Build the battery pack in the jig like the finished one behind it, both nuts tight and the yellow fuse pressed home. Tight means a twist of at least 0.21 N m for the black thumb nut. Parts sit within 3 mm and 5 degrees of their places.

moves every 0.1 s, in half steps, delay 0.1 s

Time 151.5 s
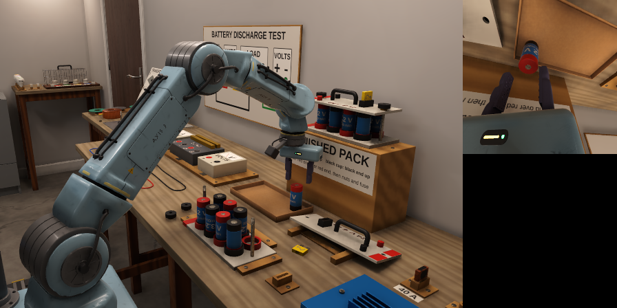C516 R540593505500600500412500547045e484516451

R498524501
R498534501
R499538498
R503532498
R503522498500500500480
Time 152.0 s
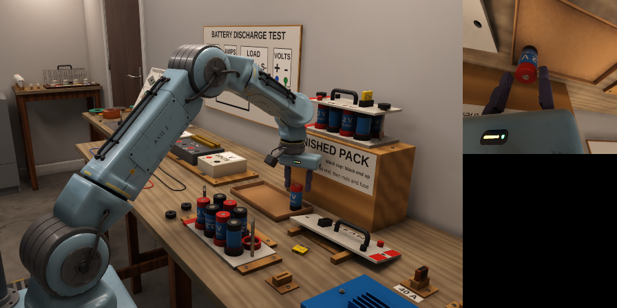C516 R540600505500600500412500547045e486517453

R503510498
R503502498
hold
hold
hold
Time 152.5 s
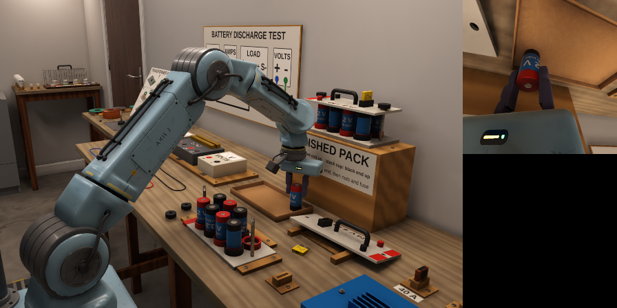C516 R541603504500600500412500547031e487519453

hold
R500494500502500499490
R500486500
R499474498500500500500
R496466493
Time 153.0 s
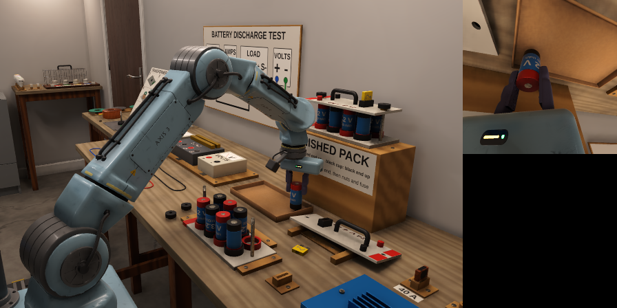C516 R541601504500600501412500547030e486518452

R483460473500496500500
R468458447500492500500
R451458422500488500500e450434445
R441462405498486501500
R434462395498486501500
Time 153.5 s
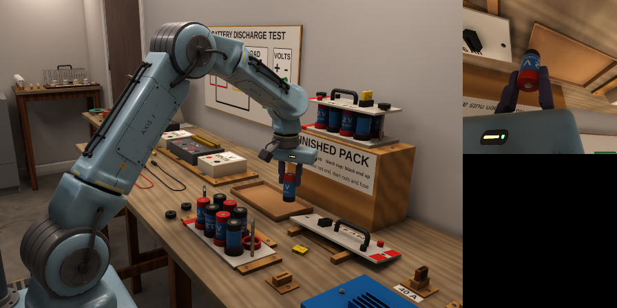C516 R533591491500600501409500541030e479507444

R435462392500484500500
R436462394500484500500
R437466396498484501500
R442478407498486501500
R453494424498488501500
